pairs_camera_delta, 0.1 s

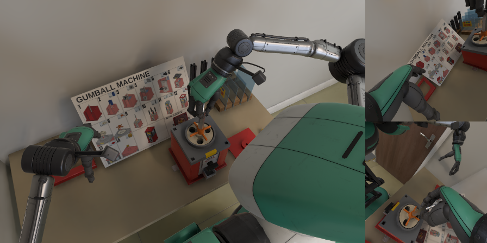R 62 -27 761, 0 57 82, -83 46 -32, 8, tips 16 36 123, 23 57 125, 6 61 126, -10 40 65, -21 39 59. L -232 89 670, -1 55 83, 9 83 -55, 96, tips 15 16 121, 21 -108 123, 4 -110 123, -13 -111 119, -28 -108 100. Base. Camera 925, 1 -56 -83

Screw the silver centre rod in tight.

R: position x=+1 y=+0 z=+0 rotation rx=-0.6 ry=+14.7 rz=+22.6 grip=-8 thumb thumb_x=+1 thumb_y=+14 thumb_z=-5 index index_x=-1 index_y=-6 index_z=-2 middle middle_x=+0 middle_y=-12 middle_z=-6 ring ring_x=+0 ring_y=+0 ring_z=-2 little little_x=+1 little_y=+0 little_z=-2 | L: position x=+0 y=+0 z=+0 thumb thumb_x=+0 thumb_y=+0 thumb_z=+0 index index_x=+0 index_y=-4 index_z=-3 middle middle_x=+0 middle_y=+0 middle_z=+0 ring ring_x=+0 ring_y=+0 ring_z=+0 little little_x=+0 little_y=+0 little_z=+0 | base forward=+0 left=+0 turn_left=+0.0
